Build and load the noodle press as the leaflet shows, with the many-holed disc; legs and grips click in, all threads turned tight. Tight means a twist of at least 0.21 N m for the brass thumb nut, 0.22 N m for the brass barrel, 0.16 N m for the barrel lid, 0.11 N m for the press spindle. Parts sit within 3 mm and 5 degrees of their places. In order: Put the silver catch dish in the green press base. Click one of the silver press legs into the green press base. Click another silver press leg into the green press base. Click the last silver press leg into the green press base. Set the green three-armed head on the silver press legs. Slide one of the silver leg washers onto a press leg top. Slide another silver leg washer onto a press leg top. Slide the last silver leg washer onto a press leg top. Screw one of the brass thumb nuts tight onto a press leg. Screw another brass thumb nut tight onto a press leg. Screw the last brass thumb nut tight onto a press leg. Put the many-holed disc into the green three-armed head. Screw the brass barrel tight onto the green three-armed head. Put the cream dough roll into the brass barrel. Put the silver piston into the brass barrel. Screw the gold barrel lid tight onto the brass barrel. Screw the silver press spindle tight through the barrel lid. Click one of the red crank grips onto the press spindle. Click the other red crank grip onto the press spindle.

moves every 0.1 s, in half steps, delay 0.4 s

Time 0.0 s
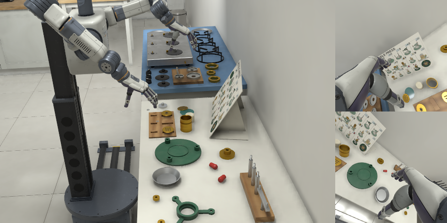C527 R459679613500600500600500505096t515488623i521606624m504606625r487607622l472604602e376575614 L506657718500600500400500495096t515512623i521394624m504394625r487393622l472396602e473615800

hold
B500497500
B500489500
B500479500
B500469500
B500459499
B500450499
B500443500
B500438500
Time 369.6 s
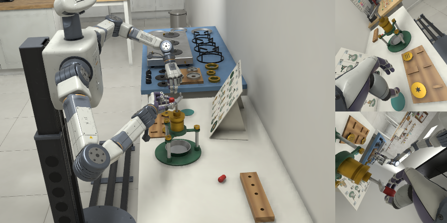C527 R490686629583508555445496584022t514527624i524563626m506565625r490543555l478542551e428678509 L490716728500600500469500595046t515483624i524423626m507423625r490460566l478461560e413641775

R509480489r500499503l501497505
R516496480500500500500m501500500r500497504l501498503
R519502474r500498503
R514502479r500498503l500500502e461542504
R507506489r500500502e477526504
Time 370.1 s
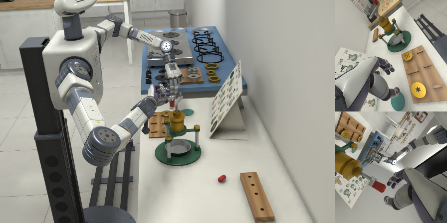C527 R490677629583508555445496583030t515524624i524568626m506569626r490543559l478542553e438661506 L490716728500600500469500595046t515483624i524423626m507423625r490460566l478461560e413641775

R502508498r500500502e492512503
Rl501500501e498504502
Rr500500502l501500501
hold
hold
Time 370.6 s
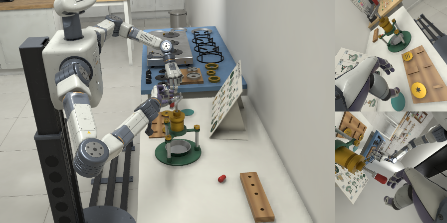C527 R494677624583508555445496583030t515524624i524569626m507569626r490540564l478540558e428672506 L490716728500600500469500595046t515483624i524423626m507423625r490460566l478461560e413641775

R500502500
R500508500498500500500
R500510500
R500512498
R500516500
R500518500
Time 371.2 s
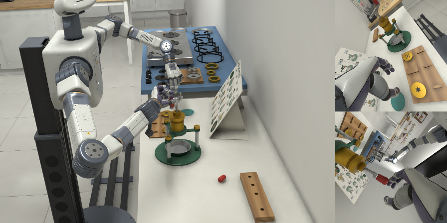C527 R494678624583508555445497583030t515524624i524568626m507569626r490540566l479540559e428673506 L490716728500600500469500595046t515483624i524423626m507423625r490460566l478461560e413641775

R500520498i502501500
R502524498
R502526500i502502500
R502500498498500500500i503502500
Ri504503500
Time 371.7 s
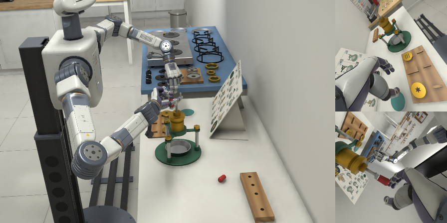C527 R494679625583507555445497583029t515524624i522568625m507569626r490540566l479540559e427675507 L489716728500600500469500595046t515483624i524423626m507423625r490460566l478461559e413641775

Ri504502500
Ri504501500
hold
hold
R500498500496498504500
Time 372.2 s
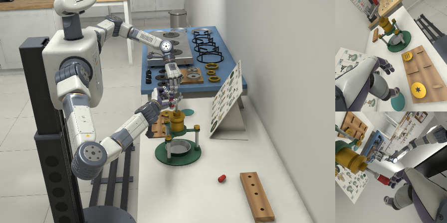C527 R494679624583506555445496583030t515524624i523569625m507569626r490540566l479540559e427675507 L490717728500600500469500595046t515483624i524423626m507423625r490460566l478461560e413641775

R500488500
R500478500
R500470500i500501501
R500466500i498500501
R500466500i497499500
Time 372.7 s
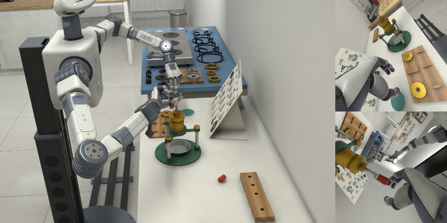C527 R494678624583508555445497583030t515524624i526569625m507569626r490540566l479540559e428673507 L490716728500600500469500595046t515483624i524423626m507423625r490460566l478461560e413641775

R500466502500500502500
R500468502
R500480500
hold
hold
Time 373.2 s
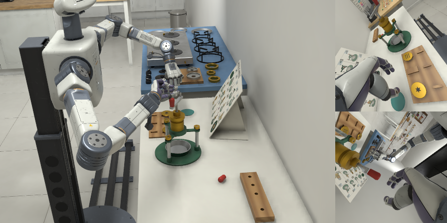C527 R494670624583509556444497583030t515524624i524569626m507569626r490540566l479540559e433663504 L490716728500600500469500595046t515483624i524423626m507423625r490460566l478461560e413641775

hold
hold
R506498501502500500500
R518492500510506505500
R534484500519512512500
R555478496528518519500
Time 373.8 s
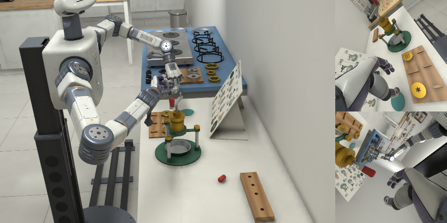C527 R494666624583509555445497583030t515524624i523569625m507569626r490540566l479540559e435657503 L490716728500600500469500595046t515483624i524423626m507423625r490460566l478461560e413641775

R573476490539524526500
R592476482549532531500e522534522
R610482467554540538500e527534527
R624494453560546544500e533532532
R631512441563552547500
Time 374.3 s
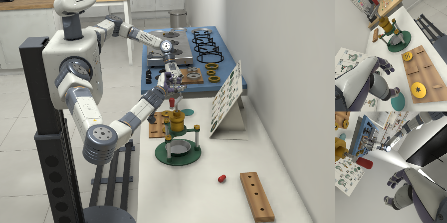C527 R504662624587510548455477586030t515524624i523569625m507569626r490540566l479540559e438659505 L490716728500600500469500595046t515483624i524423626m507423625r490460566l478461560e413641775

R632534427565560553500
R625562419564564557500
R609588415560568561500e537532548
R583614418556568564500e535528548
R556630427549568566500e533530552
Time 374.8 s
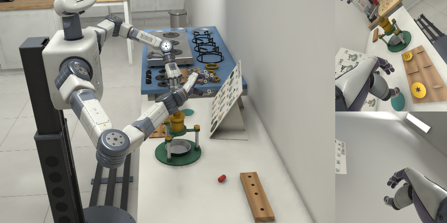C527 R535662611594528520508425566030t515524624i523569625m507569626r490540566l479540559e445668512 L490716728500600500469500595046t515483624i524423626m507423625r490460566l478461560e413641775

R526638442543566567500e531532553
R498636458537562566500e529526551
R475628473530556563500e525524549
R461612488524548561500e521520546
R454592497518540554500e520516540
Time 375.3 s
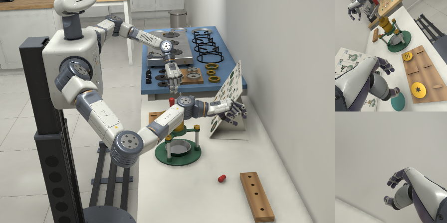C527 R557688591571570496570429505030t515524624i523569625m507569626r490540566l479540559e454677525 L490716728500600500469500595046t515483624i524423626m507423625r490460566l478461560e413641775

R453570503513532546500e515512534
R459550506508524535500e511510527
R469534507505514525500e508506519
R483518504503506514500
hold
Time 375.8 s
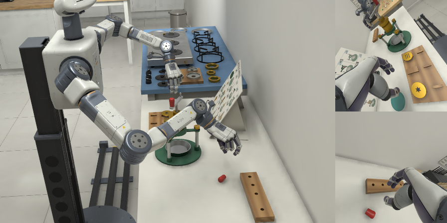C527 R548723584516599497585485449030t515524624i523569625m507569626r490540566l479540559e460683537 L490716728500600500469500595046t515483624i524423626m507423625r490460566l478461560e413641775

hold
hold
hold
R500538500498502500500t500497500i500503500m500503500
R502574500
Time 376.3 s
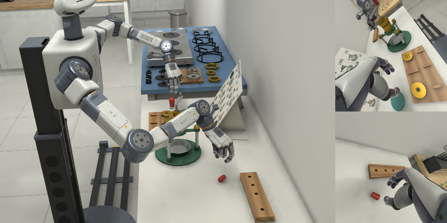C527 R541729586500600500581500441030t515524624i523569625m507569626r490540566l479540559e462684541 L490716728500600500469500595046t515483624i524423626m507423625r490460566l478461560e413641775

R500584500
R500568500500500498500
R500540500
R500514500
hold
hold
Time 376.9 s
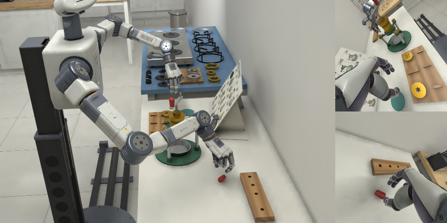C527 R542743585499600499580500441036t515522624i524572625m507572626r490540566l479540559e460688544 L490716728500600500469500595046t515483624i524423626m507423625r490460566l478461560e413641775

R500512500500498500500
R500524500e500500502
R498524500
R500518500
R500522500
R500522500
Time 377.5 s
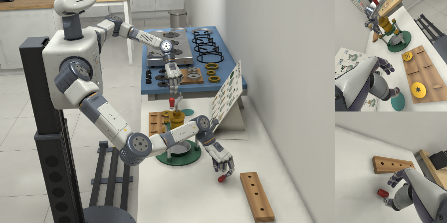C527 R542747586500600500581500441036t514521624i524572625m507572626r490540566l479540559e459690545 L490716728500600500469500595046t515483624i524423626m507423625r490460566l478461560e413641775

R500520500
R500514500
hold
hold
Rt501506500i500495500m500494500
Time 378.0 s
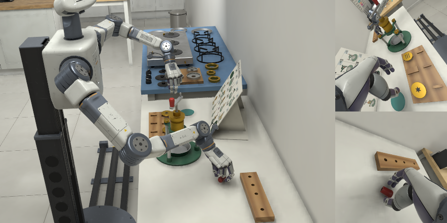C527 R542753586500600500581500441036t514521624i524572625m507572626r490540566l479540559e458691546 L490716728500600500469500595046t515483624i524423626m507423625r490460566l478461560e413641775

hold
Rt500506500i500495500m500494500
Rt500505500i500495500m500494500
Rt500504500i500495500m500494500
Rt500504500i500495500m500494500
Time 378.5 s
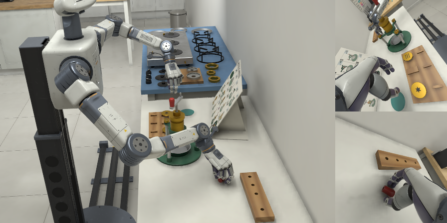C527 R542755586500600500581500441031t515524625i524570625m507569626r490540566l479540559e458692547 L490716728500600500469500595046t515483624i524423626m507423625r490460566l478461560e413640775

Rt500499500i500495500m500499499
Rt500505498i500499499m499497498r500500499
Rt501510497i500498499m499495498r500500497l500500498
Rt501512497
Rt501510498i499497499m500495498r500500497l501500497
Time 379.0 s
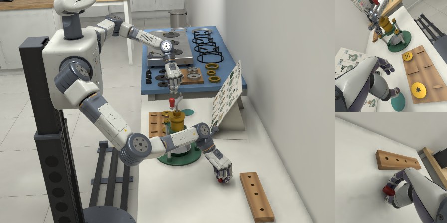C527 R542755586500600500581500441020t515528625i524563626m507563626r490540566l479540559e458692547 L490716728500600500469500595046t515483624i524423626m507423625r490460566l478461560e413640775

Rt500508498r500500497
Rm500494497r500500497l501501498
Rr500500497l500500498
hold
R500496500500498502500t500509498r500500497l500500498
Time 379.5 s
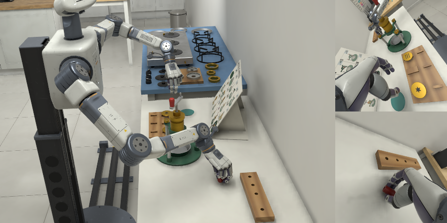C527 R542755586500600500581500441018t516530624i524563625m506563626r490540563l479540557e458692547 L490716728500600500469500595046t515483624i524423626m507423625r490460566l478461560e413640775

R500474500498496502500
R502444500496492504500
R502418502491484507500m500495499r500501498l500501498
R502400504485474512500e529454477
R501382508478462516500e536442480
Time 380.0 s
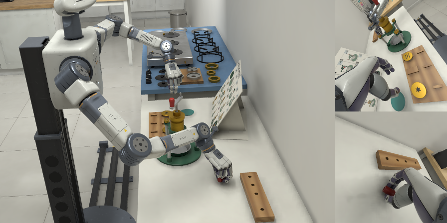C527 R541754586499600499581500442018t515529624i523562625m506562625r490540559l479540554e458692547 L490716728500600500469500595046t515483624i524423626m507423625r490460566l478461560e413640775

R501370510472452517500m499494498r499501499l500501499e540434484
R496364516464446516500e541430490
R492364519458442514500e541426494
R485366529457436510500r500502500
R478368536453434505500
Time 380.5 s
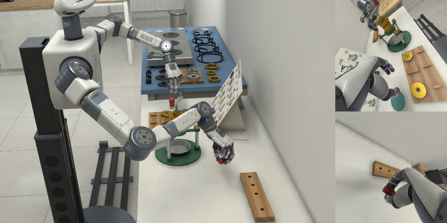C527 R542728586492599485593501463018t515530624i523562625m507563626r491541557l478541551e464682542 L490716728500600500469500595046t515483624i524423626m507423625r490460566l478461559e413641775

R467378549452432499500
R457390562452432493500
R446404579453430485500
R438424590456432479500e524450525
R429446601458432476500e525456535
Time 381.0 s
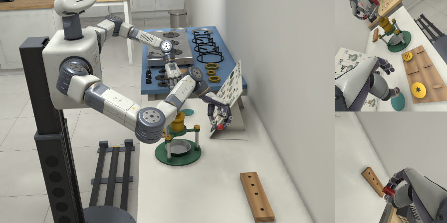C527 R538692592506583445598505518018t515530624i523562625m506562626r490543556l478542551e474664540 L490716728500600500469500595046t515483624i524423626m507423625r490460566l478461559e413641775

R424464607463434472500e524468543
R422480610469438469500e523482549
R422492610475442467500e520494558
R424504609483448468500t499508498r500500499e520498562
R429514605487452470500
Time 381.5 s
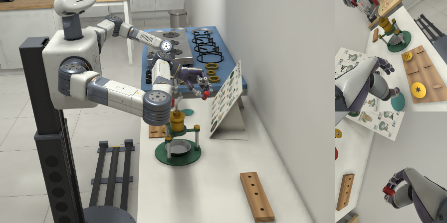C527 R525670612554554435573509568018t515530624i523562625m506562626r490543556l478542551e480650546 L490716728500600500469500595046t515483624i524423626m507423625r490460566l478461559e413641775

R440528588491462475500
R455540570494472481500
R474548539497482490500
R490550515499490494500e497522506
R498532500e498510498
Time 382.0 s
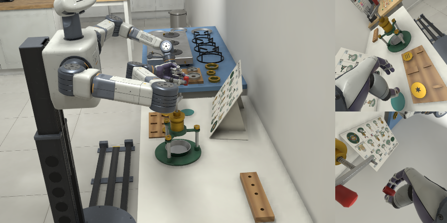C527 R504668645594517469530511595018t515530624i523562625m506562626r490543556l478542551e486648562 L490716728500600500469500595046t515483624i524423626m507423625r490460566l478461560e413641775

R500512498500498500500
R500502500
hold
hold
R500504500502500498500
